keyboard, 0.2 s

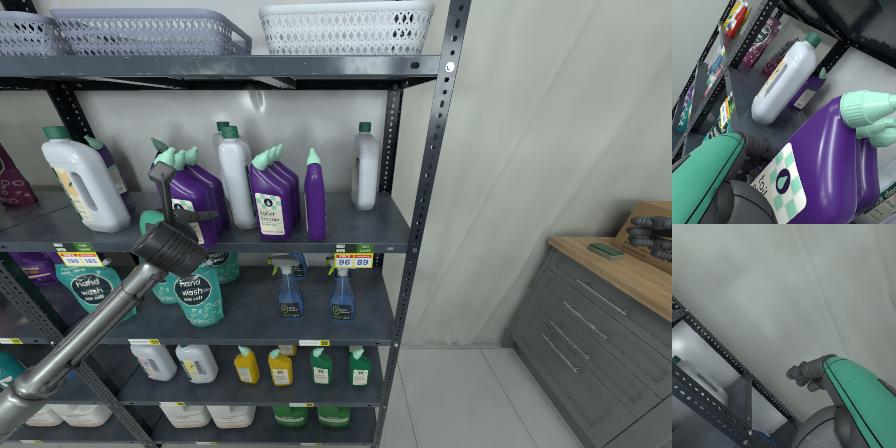R 400 149 232, -78 25 57, 59 -1 81, 96, tips 16 -18 120, 21 110 122, 4 111 123, -12 112 119, -28 109 99. L -319 206 444, 2 27 96, 100 1 -3, 79, tips 14 0 126, 20 -93 126, 4 -94 125, -13 -94 122, -28 -94 107. Base. Camera 299, 0 46 89, 100 0 0

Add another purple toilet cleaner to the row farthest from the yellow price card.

L> a13 w5 q1 x15 thumb -1 0 0
